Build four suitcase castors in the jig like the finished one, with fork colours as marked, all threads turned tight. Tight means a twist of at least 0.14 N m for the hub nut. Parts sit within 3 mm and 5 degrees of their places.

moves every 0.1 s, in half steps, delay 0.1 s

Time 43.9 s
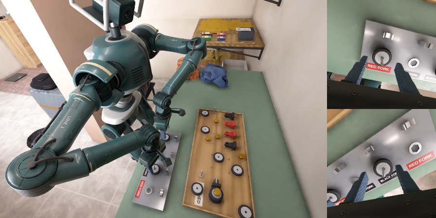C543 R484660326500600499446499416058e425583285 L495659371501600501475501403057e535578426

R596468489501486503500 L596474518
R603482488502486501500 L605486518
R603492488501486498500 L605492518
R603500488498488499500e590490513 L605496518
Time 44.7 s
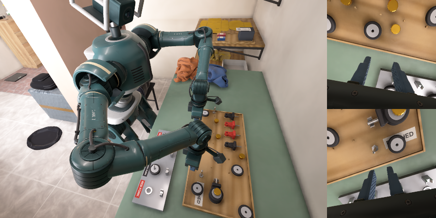C543 R525655322498600499464499407024e459579288 L536653379501600501475501403044e546574448

R539524495499490497500 L605506518
R517514498 L605506518
L605510518
R499500497500500500500 L604512517
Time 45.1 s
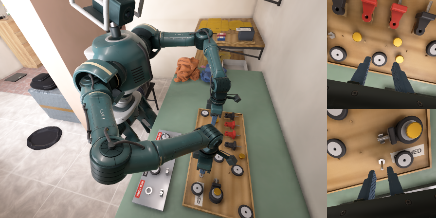C543 R532659321499600499469499405024e467581291 L561655383500600501475501403044e547578453

R498500499 L604516517
L604520517
L589526515
L566530512
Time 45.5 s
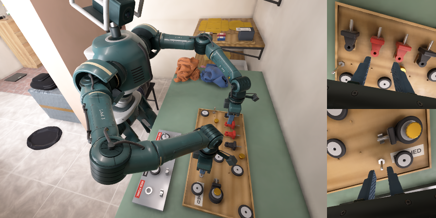C543 R532659321499600499469499405024e467581291 L580658387500600502475501403044e547583451

L537526506
L515514501
hold
hold
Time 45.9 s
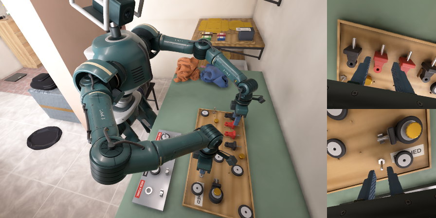C543 R532659321499600499469499405024e467581291 L586662388500600502475501403044e545588447

hold
hold
R500518500 L500518500
R498538499 L499536502499500502500
R498548499 L499546502499502502500
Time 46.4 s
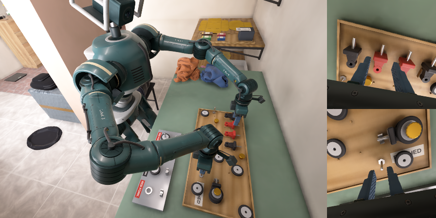C543 R532660321499600499469499405024e467582291 L587663388501600501475501403044e545588447

R500544500 L500542500
R500530500 L500530500
R500516500 L500516500
hold
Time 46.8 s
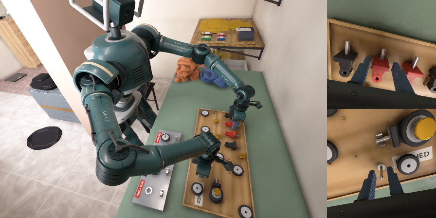C543 R532669321499600499469499405024e469586292 L586671388500600501474501403044e544594445

L500502500
R500500500500500500476 L500500500500500500475
L500500500
hold
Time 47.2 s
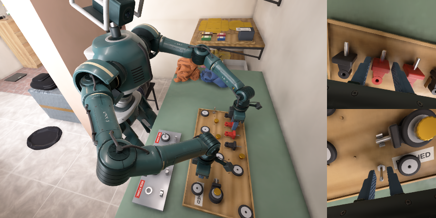C543 R532669321499600499469499405015e469586292 L586672388500600501474501403035e544594445

hold
hold
hold
R500496500 L500498500
R498484499501496498500 L500484500
